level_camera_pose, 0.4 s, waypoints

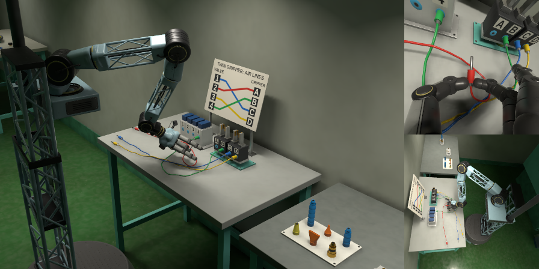R -85 1065 2143, 67 70 22, 58 -33 -74, 8, tips 0 -18 159, 30 95 176, 0 13 161, -30 95 176. Base. Camera 1116, 0 41 91, 100 0 0
R479766786567570522558467426008t500500500i500500500m500500500r500500500 B500500500

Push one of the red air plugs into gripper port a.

R472770786552584517561478424000t500512492m500481488
